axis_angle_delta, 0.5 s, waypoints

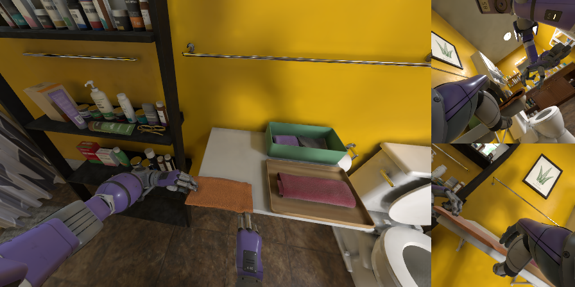R 329 -47 18, 72 0 -69, 69 0 72, 44, tips 15 17 124, 24 77 126, 6 76 125, -10 40 66. L 435 151 -1, 0 -85 -53, 0 53 -85, 32, tips 15 -23 124, 24 -70 125, 7 -70 125, -10 -40 66. Base. Head 9 45. Camera 174 13 534, 70 11 -70, 16 -99 0

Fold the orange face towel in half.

right position: 0.0 0.0 0.0; gripper: 4.5; thumb: 0.0 0.0 0.0; index: 0.0 0.0 0.0; middle: 0.0 0.0 0.0; ring: 0.0 0.0 0.0
left position: 0.0 -0.2 0.0; rotation: 0.70 0.67 -0.26 0.1; gripper: 2.9; thumb: 0.0 -0.3 0.0; index: 0.0 0.2 0.0; middle: 0.0 0.2 0.0; ring: 0.0 0.0 0.0
base: 0.0 0.0 0.0
head: 0.1 0.0
